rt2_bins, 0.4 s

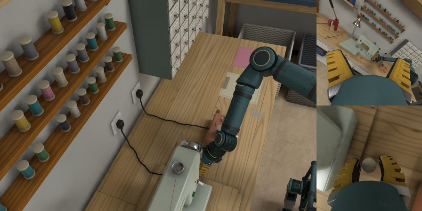R 188 -666 41, 24 -51 -83, -90 -43 0, 43. L 432 68 506, 21 -98 -7, -88 -22 41, 87. Camera 839 -479 1172, -60 -31 -74, -39 92 -7

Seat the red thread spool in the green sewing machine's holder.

0 128 128 127 128 128 128 204 128 128 128 128 128 128 1
